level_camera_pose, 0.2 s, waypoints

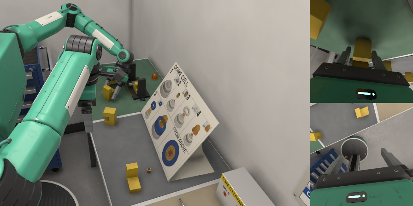R -158 519 612, 0 100 0, 15 0 -99, 110. L -181 807 1117, -36 82 -44, 78 0 -63, 60. Camera 834, 4 60 80, 100 -7 0
R460630403500600500515500401110 L455702529464582456578500437060

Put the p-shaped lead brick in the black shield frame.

L454701529479594474578500437060
